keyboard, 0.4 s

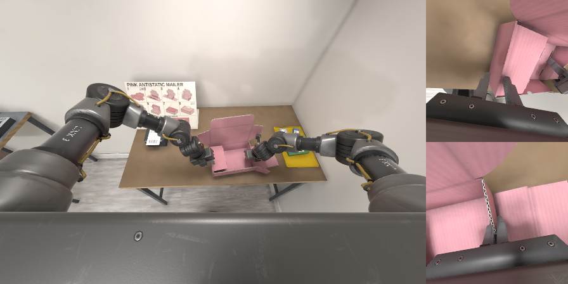R 223 762 399, -6 92 38, 99 0 17, 2. L -18 697 315, 36 93 6, 92 -36 14, 30. Base. Head 0 57. Camera 780, 0 84 54, 100 0 0

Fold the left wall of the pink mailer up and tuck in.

R> x2 L> d12 f6 w2 k2 j12 z3 B 0 0 0.1
